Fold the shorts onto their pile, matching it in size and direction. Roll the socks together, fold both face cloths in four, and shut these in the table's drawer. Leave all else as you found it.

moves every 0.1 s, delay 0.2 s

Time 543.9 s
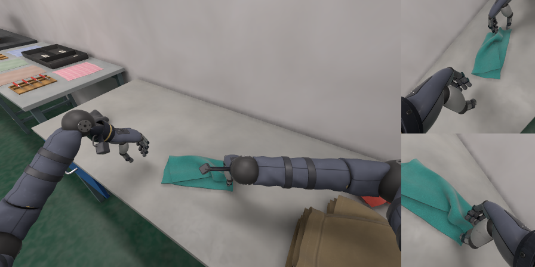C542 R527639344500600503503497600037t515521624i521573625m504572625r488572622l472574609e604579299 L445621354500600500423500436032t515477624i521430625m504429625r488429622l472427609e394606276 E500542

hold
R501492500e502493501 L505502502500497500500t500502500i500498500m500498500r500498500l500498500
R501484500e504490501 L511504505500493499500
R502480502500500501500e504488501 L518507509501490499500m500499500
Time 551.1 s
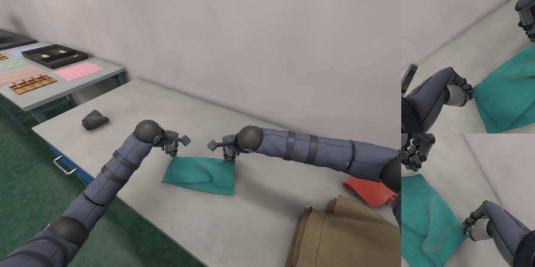C542 R528631361501600500482500598002t514535626i520552626m505553627r488547621l473549610e605572301 L475631366499600499478499403000t514458624i522451625m504453625r487453622l473450609e422616287 E500542

Lm500503499r500499500
R500500500500499500500 L502502501499500500500t501495497i499502498m500497499r500494501l499495501
R500500500500498500500 L504504504498500500500t501512501i500487501m500485501r500488500l499484501
R500500500500497500500 L506505507496501501500t500524501i500479500m500473502r500479501l500479500
R500500500500496501500 L508507509495501501500t500525501m500480500r500484500l500483500
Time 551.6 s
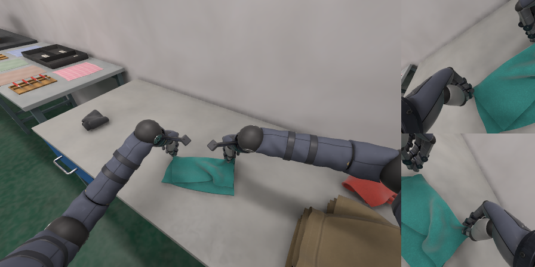C542 R528631361501600500482501598002t514535626i520552626m505553627r488547621l473549610e605572301 L475631366499600499478499403000t515456623i522449626m504450625r487448622l472446609e422615287 E500542

R501500500500495501500 L509508510495501501500t500516500i499486499m500488499r500490499l501490499
R501499500500495500500 L509507509495502501500r500493499l501494499
R501499500500497500500 L507505507496502501500
R500500500500498500500i500488495e503496499 L505504505497501501500
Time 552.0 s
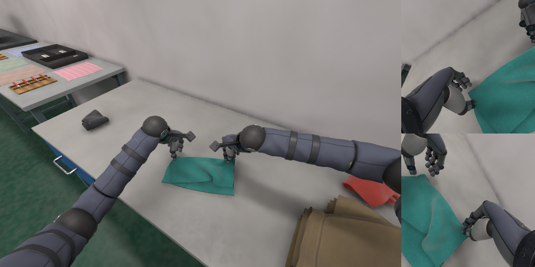C542 R528631361500600500476500597002t514535626i520552626m505553627r488547621l473549610e606572300 L478634369498600492476491403039t515480624i522428626m504426625r487428622l472425610e427613291 E500542

L502502503
hold
Ri498487495m500491495
hold
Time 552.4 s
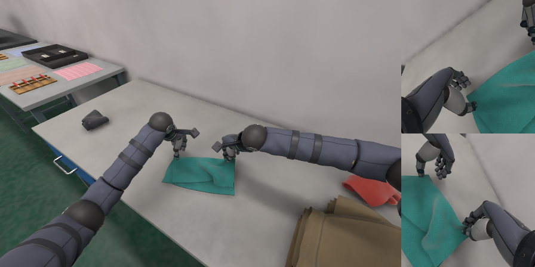C542 R528631361500600500472500596002t515536626i522553626m505553628r488547621l473549610e606571300 L480636372496599487475486404043t515482624i521424625m504424625r487423622l473421609e430611294 E500542

L500501499
L500506500
L500513500
L500516500
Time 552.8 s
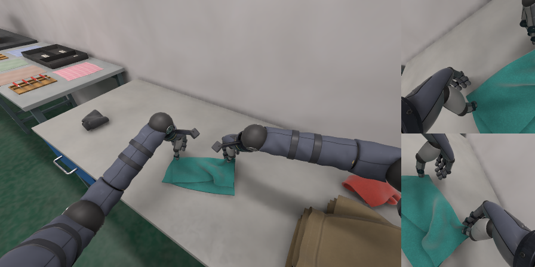C542 R528631361500600499473501596002t515536625i520553626m504552627r488547621l473549610e606571300 L480636372497599487475486404043t515483624i521424625m504424625r487423622l473421609e430611294 E500542

L500515500
L500509500
hold
hold
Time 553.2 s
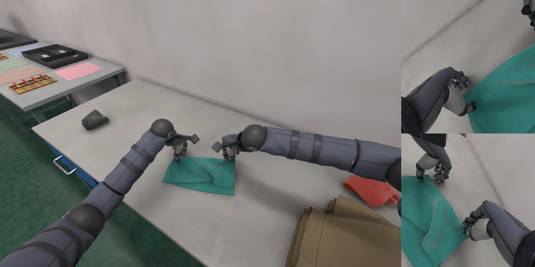C542 R528631361500600499473501596002t515536625i520553626m504552627r488547621l473549610e606571300 L480643372496599487475486404043t515483624i521424625m504424625r487423622l473421609e430613292 E500542

hold
L500501499
hold
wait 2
L499501500
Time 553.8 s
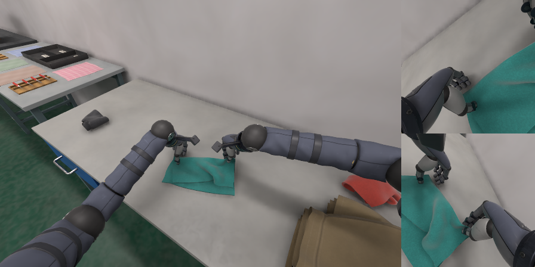C542 R528631361500600499473501596002t515536625i520553626m504552627r488547621l473549610e606571300 L480643372497599487475487404043t515482624i521424625m504424625r487423622l473421609e430613292 E500542

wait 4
L500500499t500495500i500505500m500505500r500505500l500505500
L500500498
L499500497t500495500m500505500r500505500l500505500
L499500496t500496500i500504500m500505500r500505500l500505500
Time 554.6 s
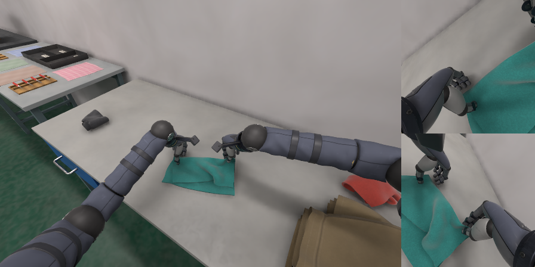C542 R528631361500600499473501596002t515536625i520553626m504552627r488547621l473549610e606571300 L480643371497599487475486404041t515482624i521425625m504425625r487424622l473422609e430614292 E500542

L499499496t500497500i500504500m500505500r500505500l500505500
L499500496t500497500i500504500m500505500r500505500l500505500
L499501497t500497500i500504500m500505500r500505500l500505500
L499501497t500497500i500504500m500505500r500505500l500505500
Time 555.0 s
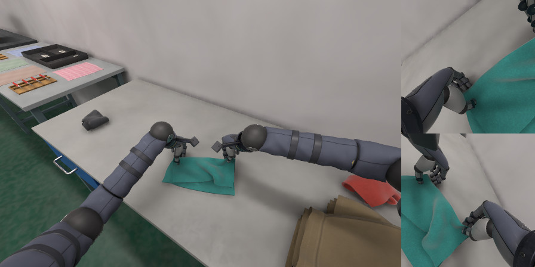C542 R528631361500600499473501596002t515536625i520553626m504552627r488547621l473549610e606571300 L480643370496599487475486404029t515476624i521431625m504432625r487432622l473429609e429614291 E500542

L499501497t500497500i500505500m500505500r500505500l500505500
L499502497t500496500i500505500m500505500r500505500l500505500
Li500505500m500505500r500505500l500505500
Lt499496500i500505500m500505500r500505500l500505500
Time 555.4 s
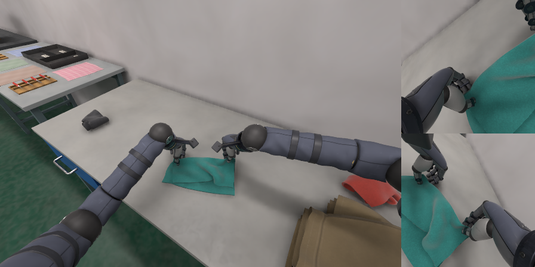C542 R528631361500600499473501596002t515536625i520553626m504552627r488547621l473549610e606571300 L479644369496599487475487404020t515472624i521436625m504438625r487438622l473436609e429615290 E500542

L500502499t499496500i500505500m500506500r500505500l500505500
Lt499495500i500506500m500506500r500505500l500505500
Lt500494500i500506500m500506500r500506500l500505500
Lt500494500i500507500m500507499r500506500l500505500
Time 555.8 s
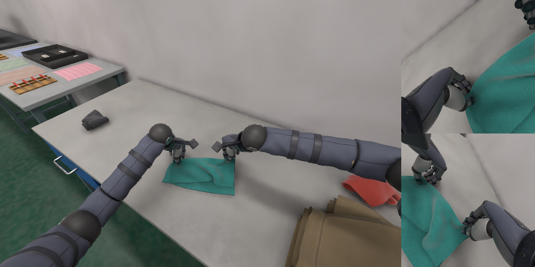C542 R528631361500600499473501596002t515536625i520553626m504552627r488547621l473549610e606571300 L479644368497599487475487404012t515470624i521442626m504444626r487444622l472442609e428615290 E500542

R500500500 Lt500498500i500508499m500507499r500506500l500505500
Li500508498l500504500
Lt500490498i500506498m500504498
L499501500t500483496i499506498m500504497
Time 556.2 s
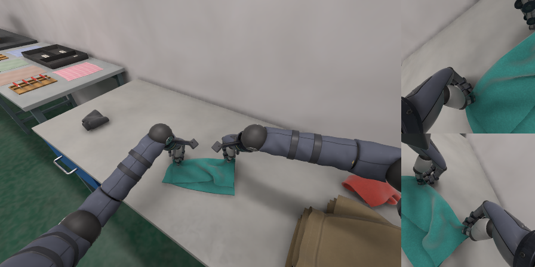C542 R528631361500600500472500596002t515536625i520553626m504552627r488547621l473549610e606571300 L479644368497599487475487404006t516469626i521447626m504449627r487451622l472448609e428615290 E500542

R500499500501501500500 L498497499502500499500t501477494i499508497m501506497
R500499501501502500500 L497492498505499498500t501476493i499509497m501506497
R500498500500503500500 L497486497506498498500i499511496m501507497
R500496500500503500500 L497482496506498499500
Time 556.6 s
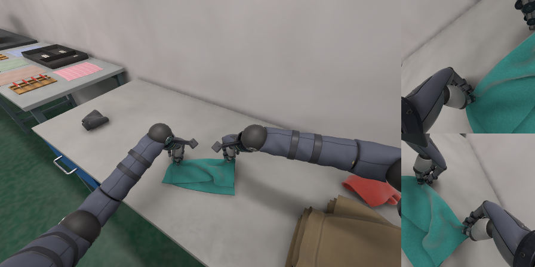C542 R528631361500600500473500596002t515536625i520553626m504552627r488547621l473549610e606571300 L479643368497599488475488404003t516468626i521449626m504450626r487453622l472451609e428615289 E500542

R500494499500502500500 L496482495504498500500
R500494499500502500500 L496482494502498500500t501478492
R500493499500502500500 L496482493502498499500
R500491498500502500500 L496482492502498499500
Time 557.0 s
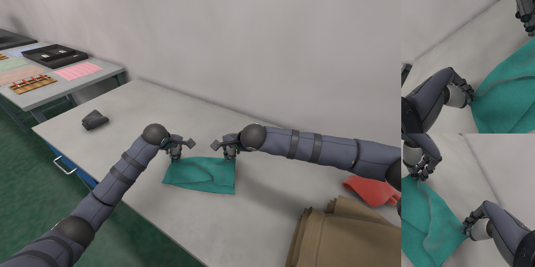C542 R528629361500600500477500597002t515536625i520553626m504552627r488547621l473549610e606571301 L478636367499600496478496403001t516466626i521449626m505450627r487453622l472451609e425616287 E500542

R500490497500502500500 L495483492
R500490497 L495483492501499500500
R500490497500501500500 L497483491501498500500
R500488496500502500500 L497483491
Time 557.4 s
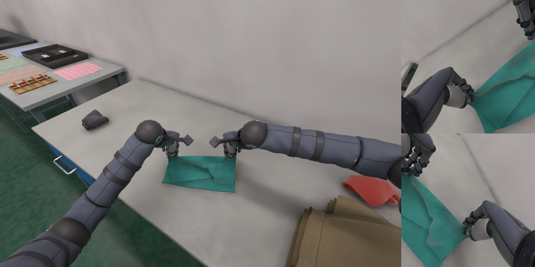C542 R528626360500600500480500598002t514536625i520553626m504553627r488547621l473549610e606569301 L476628363500600499480499402001t515466626i521449626m505451627r487453622l472451609e423616287 E500542

R500487494 L497483490500499500500
R500486492500501500500 L498484489499499500500
R501485491500501500500 L498485488499499500500
R501485492500501500500e503491499 L499486489500499500500
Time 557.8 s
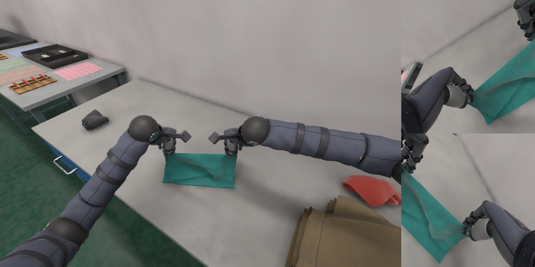C542 R528621358500600500482500598002t514536625i520553626m504553627r488547621l473549610e607567300 L474622360500600500482500402001t515466626i521449626m505451627r487453622l472451609e421615287 E500542

R501489494e501492500 L499490492
R500493495e501494500 L499494495500499501500
R500497498500501500500 L499497498
hold
